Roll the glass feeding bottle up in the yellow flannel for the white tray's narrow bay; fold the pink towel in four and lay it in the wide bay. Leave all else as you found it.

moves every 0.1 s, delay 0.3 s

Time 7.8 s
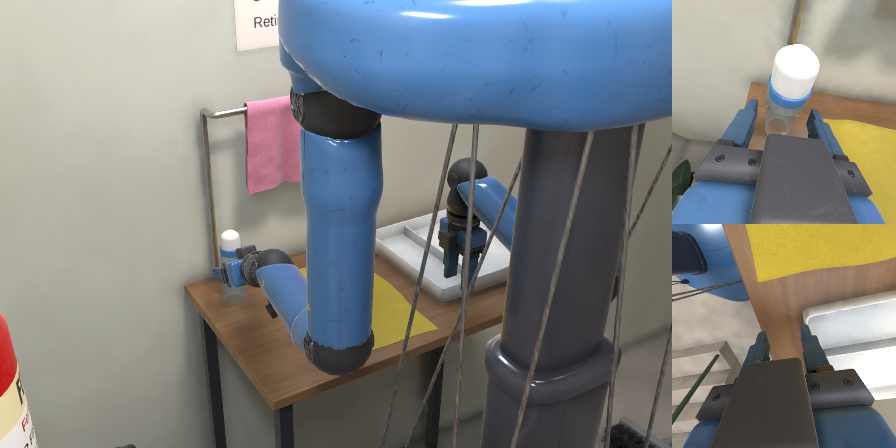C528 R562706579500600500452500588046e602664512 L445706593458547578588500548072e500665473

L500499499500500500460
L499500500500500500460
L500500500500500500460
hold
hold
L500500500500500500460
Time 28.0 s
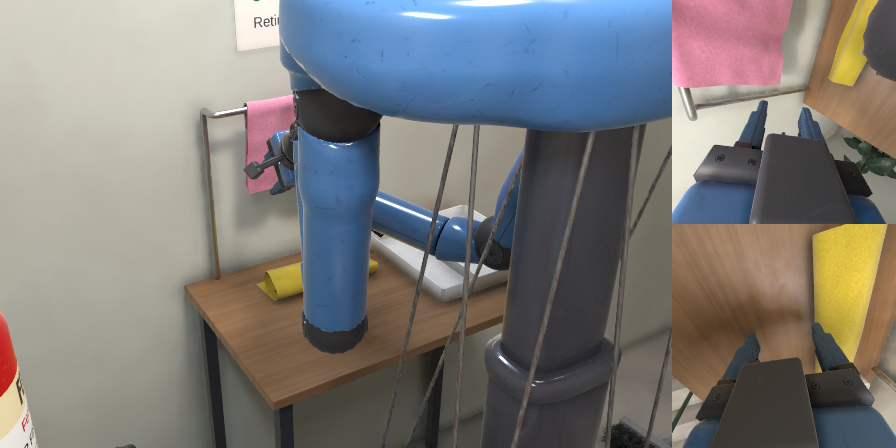C528 R498716589492598515453483586076e571660538 L468650584463564567531577444046e498664484

R490492520504500502500
R490493520504500503500
R489494520504500502500
R489496520503500501500
R489498520502500501500
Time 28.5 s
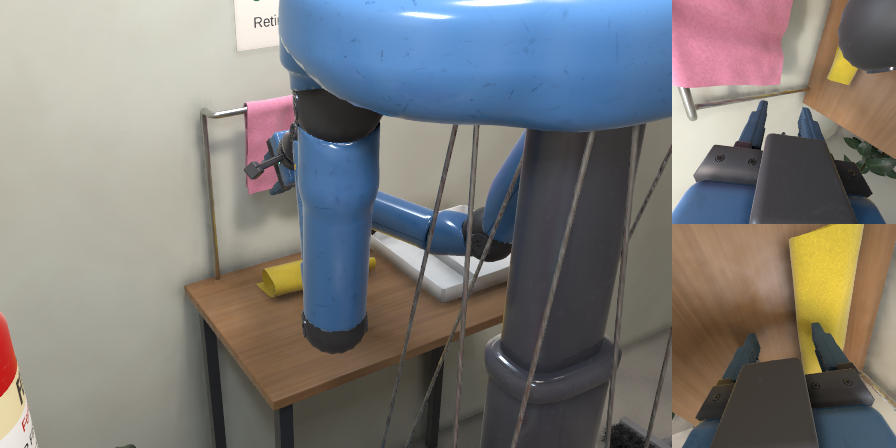C528 R493716599489597520454477585076e567658542 L468650584463564567531577444046e498664484

R489498520
R490499519501500501500
R490502519502500501500
R490504519502500501500
R490506519
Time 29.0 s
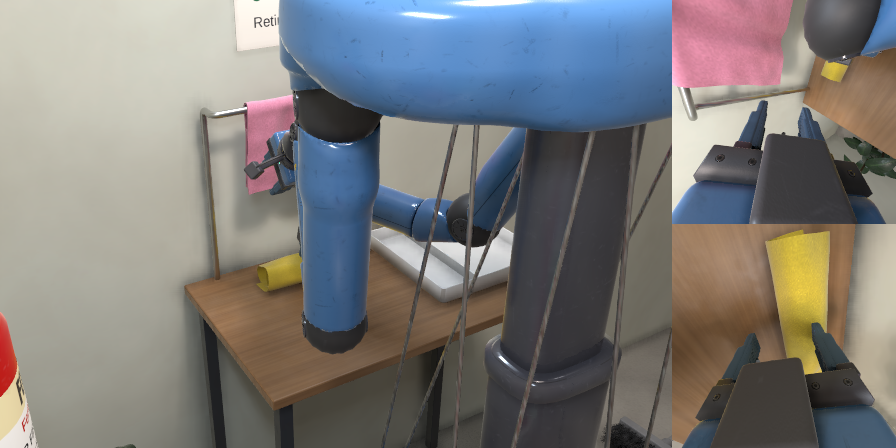C528 R487714610486596525454472584076e560654548 L468650584463564567531577444046e498664484

R490508518
R491510517
R490509518
R491508517
R495504510
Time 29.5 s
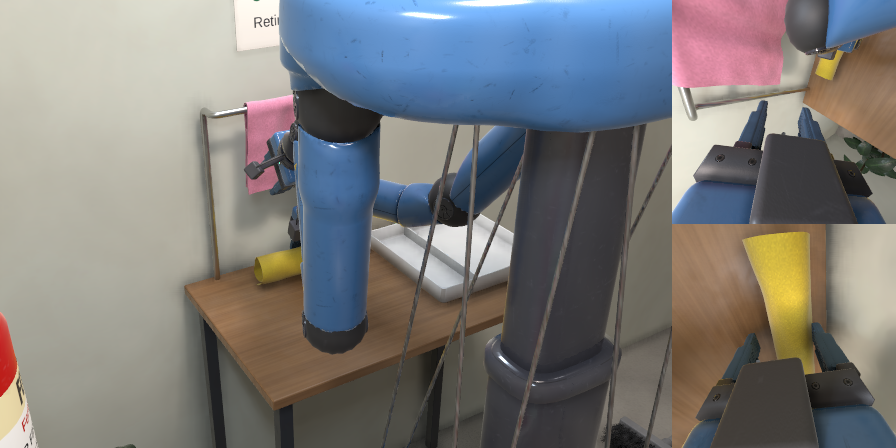C528 R481717620485595527455469584076e553648555 L468650584463564567531577444046e498664484

hold
hold
R500499499500500500460
R500500499500500500460
R500500500500500500460
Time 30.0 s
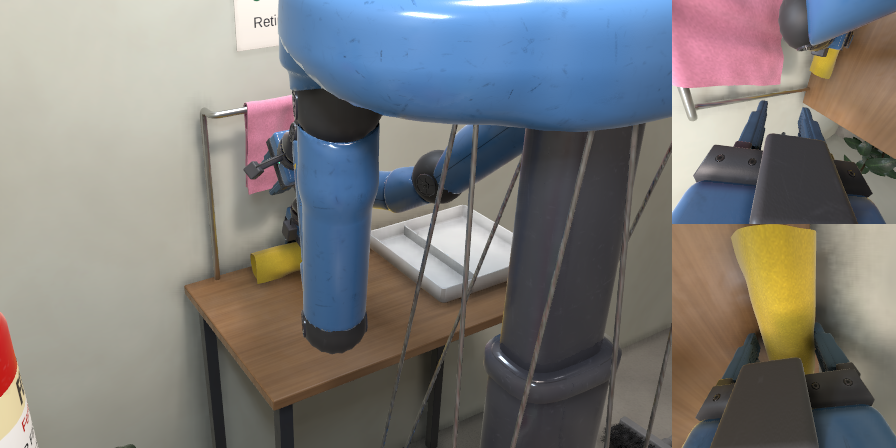C528 R478720626485595527454469584076e546640563 L468650585463564567531577444046e498664484

R500500500
R500499500500500500460
R500500499500500500460
R501501499500500500490
R500501500500500500490
